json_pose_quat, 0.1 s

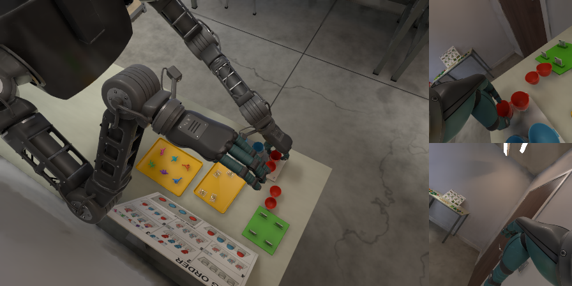R 587 -119 521, 50 1 -87, 87 0 50, 96, tips 15 -12 123, 21 106 124, 4 106 125, -13 107 122. L 596 145 69, 2 1 -100, -100 -2 -2, 22, tips 15 -21 124, 14 -71 125, 6 -45 65, -10 -42 59. Base. Camera 684 -288 995, -29 35 -89, 84 53 -7
{"right": {"position": [0.587, -0.119, 0.521], "rotation": [0.180, 0.681, 0.685, 0.184], "gripper": 0.096, "thumb": [0.015, -0.012, 0.123], "index": [0.021, 0.106, 0.124], "middle": [0.004, 0.106, 0.125], "ring": [-0.013, 0.107, 0.122]}, "left": {"position": [0.596, 0.145, 0.069], "rotation": [0.008, -0.716, 0.698, -0.003], "gripper": 0.022, "thumb": [0.015, -0.021, 0.124], "index": [0.014, -0.071, 0.125], "middle": [0.006, -0.045, 0.065], "ring": [-0.010, -0.042, 0.059]}, "base": [0.000, 0.000, 0.000]}

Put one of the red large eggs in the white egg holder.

{"left": {"position": [0.596, 0.145, 0.068], "gripper": 0.019, "ring": [-0.010, -0.041, 0.059]}}
